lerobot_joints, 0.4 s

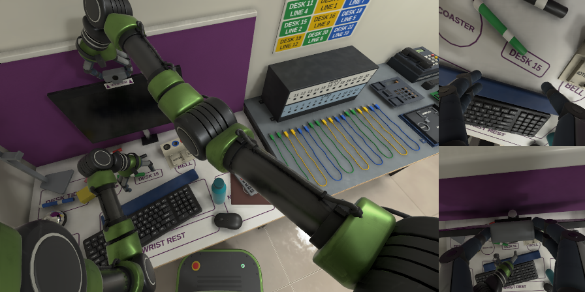R joints -42 72 43 29 -81 107, 656 343 1177, 37 14 -92, 35 -94 0, 64, tips 0 -40 145, 12 41 147, -12 41 147. L joints 27 -4 114 38 -95 116, 441 327 829, 0 0 -100, 70 -72 0, 100, tips 0 60 146, 12 -58 146, -12 -58 146. Torso joints 605. Base. Head 0 57. Camera 104 3 1597, 54 0 -84, 0 -100 0
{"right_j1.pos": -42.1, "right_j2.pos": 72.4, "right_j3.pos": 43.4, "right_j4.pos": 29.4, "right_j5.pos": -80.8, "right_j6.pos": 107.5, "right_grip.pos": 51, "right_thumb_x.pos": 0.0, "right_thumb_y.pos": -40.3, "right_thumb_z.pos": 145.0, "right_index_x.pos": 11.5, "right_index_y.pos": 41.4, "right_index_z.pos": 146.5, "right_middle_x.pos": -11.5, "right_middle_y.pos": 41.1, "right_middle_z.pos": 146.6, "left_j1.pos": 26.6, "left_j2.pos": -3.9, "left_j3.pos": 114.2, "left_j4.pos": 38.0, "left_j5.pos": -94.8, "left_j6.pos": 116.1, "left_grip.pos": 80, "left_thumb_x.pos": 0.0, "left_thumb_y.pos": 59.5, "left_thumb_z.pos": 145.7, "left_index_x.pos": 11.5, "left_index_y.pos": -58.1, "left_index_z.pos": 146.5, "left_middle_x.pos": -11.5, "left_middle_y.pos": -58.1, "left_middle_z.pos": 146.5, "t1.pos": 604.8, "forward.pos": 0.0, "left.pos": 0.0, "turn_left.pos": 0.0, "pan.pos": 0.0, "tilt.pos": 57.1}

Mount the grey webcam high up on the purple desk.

{"right_j1.pos": -42.1, "right_j2.pos": 71.7, "right_j3.pos": 43.9, "right_j4.pos": 29.4, "right_j5.pos": -80.7, "right_j6.pos": 107.4, "right_grip.pos": 39, "right_thumb_x.pos": 0.0, "right_thumb_y.pos": -22.9, "right_thumb_z.pos": 142.0, "right_index_x.pos": 11.5, "right_index_y.pos": 26.3, "right_index_z.pos": 144.5, "right_middle_x.pos": -11.5, "right_middle_y.pos": 26.0, "right_middle_z.pos": 144.6, "left_j1.pos": 26.6, "left_j2.pos": -3.9, "left_j3.pos": 114.2, "left_j4.pos": 38.0, "left_j5.pos": -94.8, "left_j6.pos": 116.1, "left_grip.pos": 80, "left_thumb_x.pos": 0.0, "left_thumb_y.pos": 59.4, "left_thumb_z.pos": 145.9, "left_index_x.pos": 11.5, "left_index_y.pos": -58.2, "left_index_z.pos": 146.4, "left_middle_x.pos": -11.5, "left_middle_y.pos": -58.2, "left_middle_z.pos": 146.4, "t1.pos": 604.8, "forward.pos": -0.1, "left.pos": 0.0, "turn_left.pos": 0.0, "pan.pos": 0.1, "tilt.pos": 57.0}
